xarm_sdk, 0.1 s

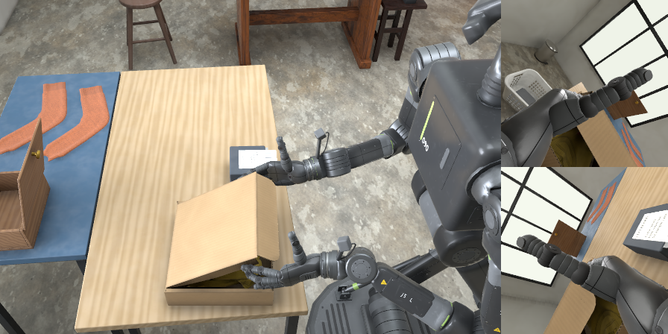R 437 -101 174, 70 71 2, 69 -67 -27, 73, tips 123 19 41, 21 106 124, 4 109 125, -12 109 121, -34 116 93. L 439 80 163, 68 -73 -7, -70 -68 21, 75, tips 123 -19 41, 22 -111 122, 4 -108 125, -12 -107 121, -34 -117 92. Base. Camera 509 689 1088, -4 -69 -73, -100 7 0
right.set_servo_cartesian([437.2, -101.1, 173.8, -85.9, -74.4, -48.7])
right.set_gripper_position(646)
right.move_thumb(123.3, 19.1, 41.3)
right.move_index(20.9, 105.6, 123.9)
right.move_middle(4.3, 108.5, 124.6)
right.move_ring(-12.3, 108.8, 121.3)
right.move_little(-33.9, 116.3, 92.6)
left.set_servo_cartesian([438.8, 79.6, 163.1, 108.0, -77.5, 25.6])
left.set_gripper_position(668)
left.move_thumb(123.3, -19.0, 41.4)
left.move_index(22.0, -111.0, 122.1)
left.move_middle(3.5, -107.8, 125.0)
left.move_ring(-12.0, -107.1, 121.2)
left.move_little(-33.9, -116.9, 92.4)
base.move(0.0, 0.0, 0.0)

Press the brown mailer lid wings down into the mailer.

right.set_servo_cartesian([428.6, -103.5, 164.0, -81.7, -74.7, -51.3])
right.set_gripper_position(630)
right.move_thumb(123.1, 18.4, 41.4)
right.move_index(21.3, 105.2, 124.0)
right.move_middle(3.0, 105.9, 125.3)
right.move_ring(-12.9, 106.5, 122.1)
right.move_little(-33.4, 115.5, 93.5)
left.set_servo_cartesian([427.5, 74.2, 154.2, 103.4, -78.2, 30.6])
left.set_gripper_position(634)
left.move_thumb(123.4, -18.3, 42.4)
left.move_index(21.2, -107.4, 123.1)
left.move_middle(3.1, -104.1, 125.3)
left.move_ring(-11.9, -107.1, 121.2)
left.move_little(-33.6, -117.2, 92.9)
base.move(0.1, 0.1, 0.0)
